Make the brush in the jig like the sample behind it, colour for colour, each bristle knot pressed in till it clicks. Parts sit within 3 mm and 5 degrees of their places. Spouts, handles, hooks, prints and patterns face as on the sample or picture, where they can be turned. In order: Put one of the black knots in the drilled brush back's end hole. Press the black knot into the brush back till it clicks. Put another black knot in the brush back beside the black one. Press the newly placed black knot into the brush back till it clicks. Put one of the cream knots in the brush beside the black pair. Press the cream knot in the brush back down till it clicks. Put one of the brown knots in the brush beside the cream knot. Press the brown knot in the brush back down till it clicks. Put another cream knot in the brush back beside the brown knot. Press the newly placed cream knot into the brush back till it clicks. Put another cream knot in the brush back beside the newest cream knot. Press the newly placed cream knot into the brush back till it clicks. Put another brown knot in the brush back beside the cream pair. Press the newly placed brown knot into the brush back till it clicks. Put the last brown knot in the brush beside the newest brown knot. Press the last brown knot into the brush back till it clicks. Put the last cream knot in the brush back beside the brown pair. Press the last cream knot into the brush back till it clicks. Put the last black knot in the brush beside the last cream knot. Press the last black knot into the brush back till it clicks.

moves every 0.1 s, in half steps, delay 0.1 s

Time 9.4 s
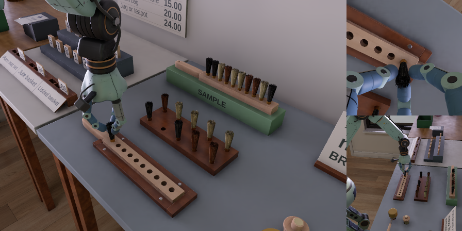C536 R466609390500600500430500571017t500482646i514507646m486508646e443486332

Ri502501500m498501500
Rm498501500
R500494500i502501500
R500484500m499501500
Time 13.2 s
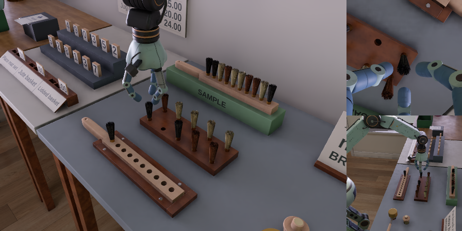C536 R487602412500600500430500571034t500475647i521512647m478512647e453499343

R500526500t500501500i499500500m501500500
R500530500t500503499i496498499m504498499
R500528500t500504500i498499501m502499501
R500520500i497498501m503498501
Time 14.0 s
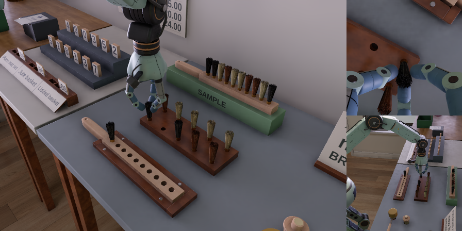C536 R487609412500600500430500571018t500483646i514508647m485508647e454502345

R500496500t500501500i498499499m502499499
R500482500t500504498i494497496m506497496
R497468497t500506496i491495494m509495494
R487458479
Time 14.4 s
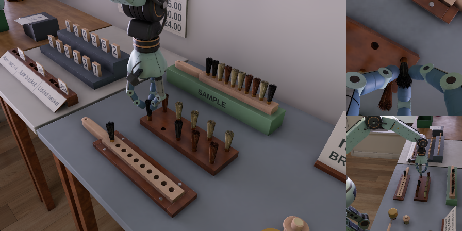C536 R487607412500600500430500571015t500484647i513507646m487507647e453502345

R474460459i493496496m508496496
R457476435m507496497
R445496417
R441508411
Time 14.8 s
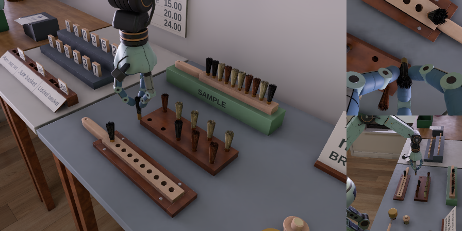C536 R480600401500600501430500571013t500485646i512507646m487507646e449492337

R449512419
R465518443
R482524471
R493518491
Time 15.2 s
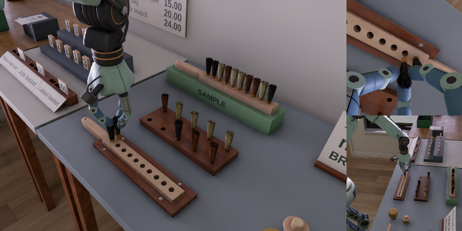C536 R471603386500600501430500571013t500485646i512507646m488507646e443483328

hold
hold
hold
R502502501
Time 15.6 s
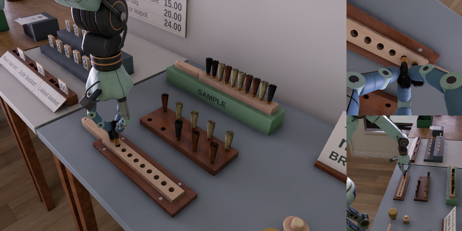C536 R470605386500600500430500571013t500485646i512507646m488507646e443483328

R502504501
R502510501
R500514500
R500516500
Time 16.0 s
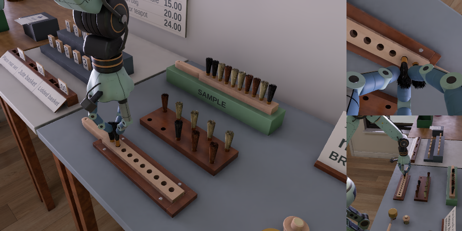C536 R470607386500600500430500571013t500485646i512507646m488507646e444484329

R500516500
hold
hold
hold
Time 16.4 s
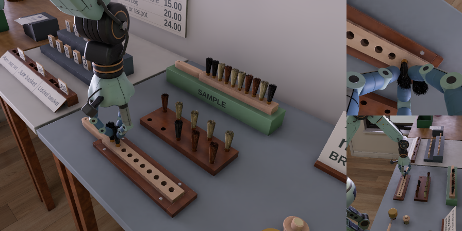C536 R470609386500600500430500571013t500485646i512507646m488507646e444485330

Rt500502499i497498498m503498498
Rt500501500i499500500m501500500
Rt500498500i502501500m498501500
Rt500497500i502501500m498501500
hold
Rt500499500
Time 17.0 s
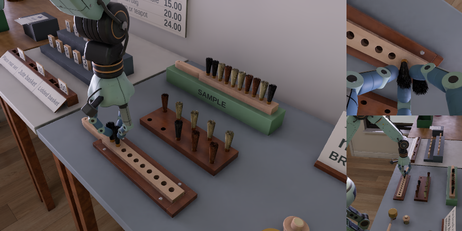C536 R470609386500600500430500571018t500483646i514508646m486508646e444485330

R500496500i501501500m498501500
R500484500t500499500i502501500
R500476500m498501500
R498478499t500499501i501501501
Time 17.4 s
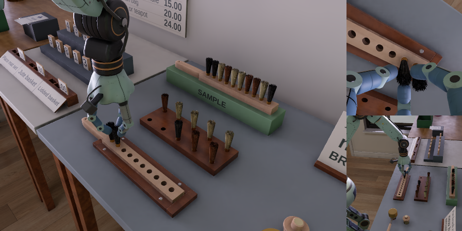C536 R470607386500600500430500571020t500482646i516509646m484509646e444485329

R498484499t500503501i497499501m504498501
hold
Rt500505500i495498500m504498500
R500504500t500502499i497498498m503499498
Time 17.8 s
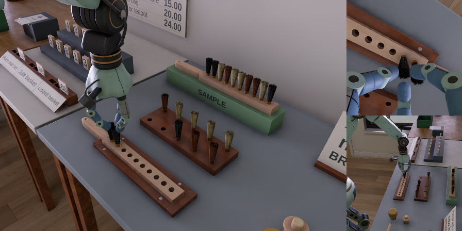C536 R470604386500600500430500571016t500484647i514508647m486508647e443483328

R500508500t500504498i495497497m505497497
R500516500t500501499i498499499m502499499
R500520500t500503499i497498499m503498499
R500526500
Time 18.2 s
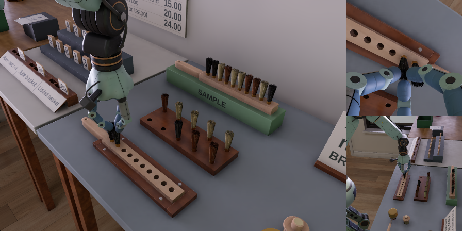C536 R470605386500600501430500571009t500487645i511506645m489506645e443484328

R500532500t500502500
R501534498
R501536498
hold
hold
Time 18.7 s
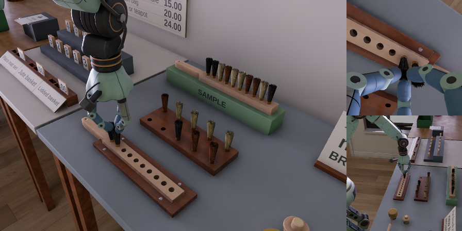C536 R470606386500600501430499571009t500487645i511506644m489506645e444484329

R500520500t500505499i494497499m507496498
R500504500t500506498i492496498m508495497
R500490500t500501499i497498499m504498498
R506480502t500492501i505503501m494504501
R524474516t500487501i511507501m489507501
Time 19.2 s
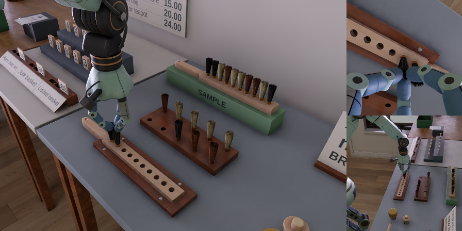C536 R470605386500600500430500571006t500489645i510505645m490505645e443484328

R547480534t500488502m488507502
R568492551t500493501i508505501
R578502558
R583504560
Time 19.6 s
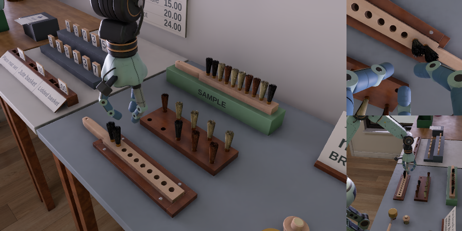C536 R479601393500600500430500571031t500476647i520512646m480512646e447487331

R583504562
R582506559
R579506556
R558504543
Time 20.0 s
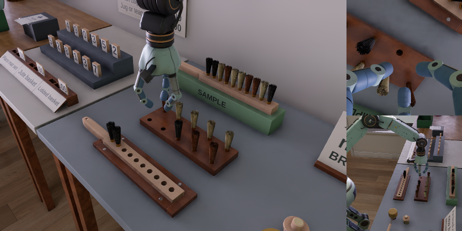C536 R497601406500600500430500571034t500475647i522513647m479512646e457499341

R536504528
R516502513
R507500505
hold
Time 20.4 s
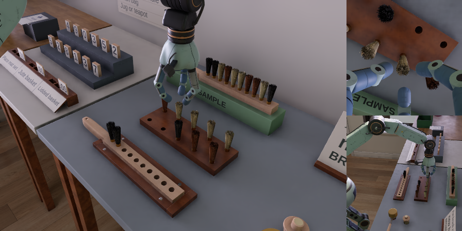C536 R506602412500600500430500571034t500475647i522513647m479512646e462508345

hold
R498514499t500501500
R499526497t500504498i495497498m505498498
R499532497t500502500i498499500m502499500
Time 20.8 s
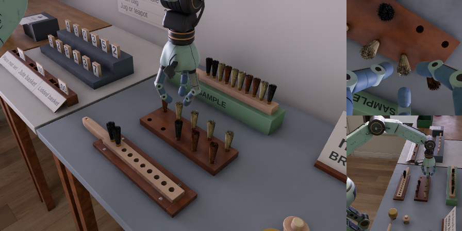C536 R506604412500600500430500571034t500476647i522513646m479512646e462508345

R500528500t500503499i497498499m503498499
R500518500t500503501i498499501m502499501
R500508500t500504501i497498501m503498501
R500502500t500504501i497498501
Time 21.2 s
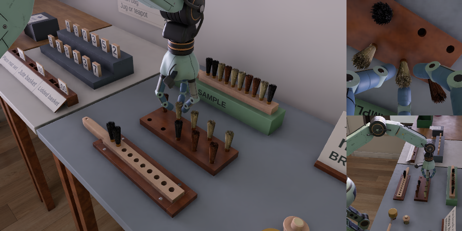C536 R506609412500600500430500571026t500480646i518511646m482510646e463510346

R500502500t500505500i496498500m504498500
Rt500506500i495497500m505497500
R500496500t500506500i495497500
R500480500t500501500i499499500m501499500
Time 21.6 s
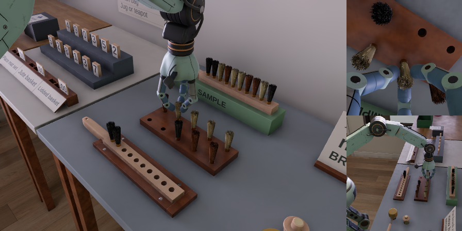C536 R506609412500600500430500571016t500485647i514508647m486508647e463510346

R497466497t500504498i495497497m505497497
R482456482t500507495i491495494m509494494
R462460465t500507496m509495495
R442476446
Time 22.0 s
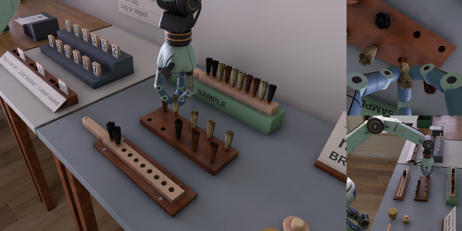C536 R504602410500600500430500571013t500486646i513508646m487507646e461505344

R426494429i493496496
R419502424m507496496
R419504424
R424508428
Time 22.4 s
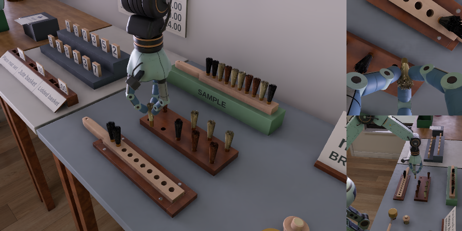C536 R488600395501600501430500571013t500487646i513507646m487508646e452491334

R427510431
R451518452
R476522475
R490516492
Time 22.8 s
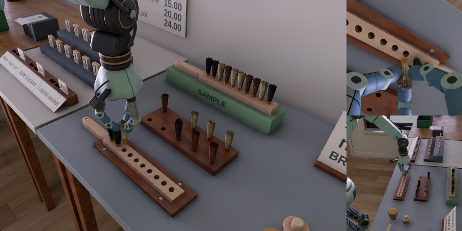C536 R475604382500600501430500571012t500487646i513507646m487507646e445482326

hold
hold
R500500500
hold
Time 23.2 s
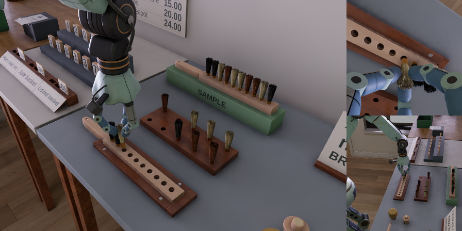C536 R474605382500600500430500571012t500487646i512507646m487507646e445483326

R503502499
R503506497
R501510498
R500514500
R500518500
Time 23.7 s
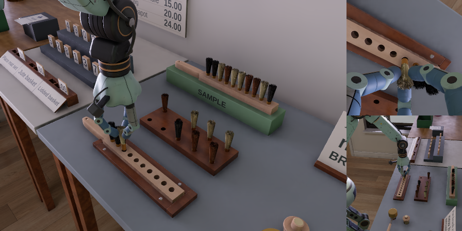C536 R475606381500600500430500571012t500487646i512507646m487507646e445483327

R500516500
R500508500
hold
hold
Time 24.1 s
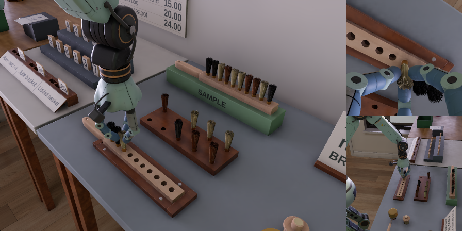C536 R475609381500600500430500571012t500487646i513507646m487507646e446484328

R500500500t500505498i496497498m505496498
Rt500502499i498499499m502499499
Rt500499500i501501500m499501500
Rt500497500i503502500m497502500
Rt500497500
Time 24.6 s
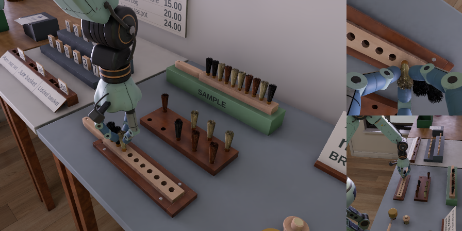C536 R475609381500600500430500571014t500486646i514508646m487508646e446484328

hold
Rt500497500
R500490500
R500478500
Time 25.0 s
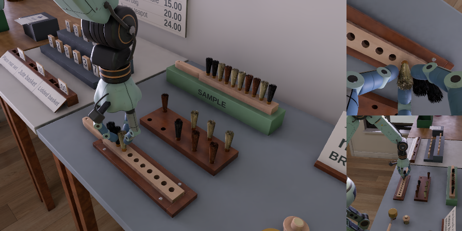C536 R475609381500600500430500571020t500483646i516509646m484509646e446484328

R499476502i501501501m499500501
R498482504t500504501i497498501m503498501
R498490504
R499494502t500505500i496498500m505497500
